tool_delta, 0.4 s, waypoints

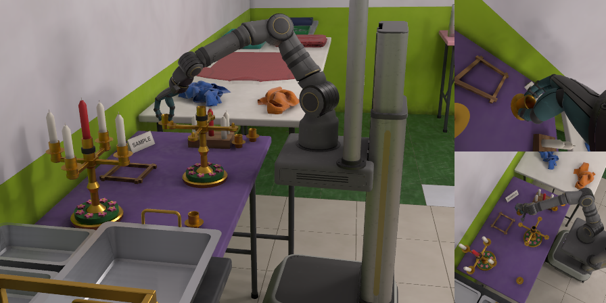R -226 565 1789, 0 100 0, -85 0 53, 23, tips 13 23 104, 20 58 105, 5 58 104. Camera 1460, -1 36 93, 100 4 0

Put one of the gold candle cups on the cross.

R560434433501500500485t500516495i499492498m499492498
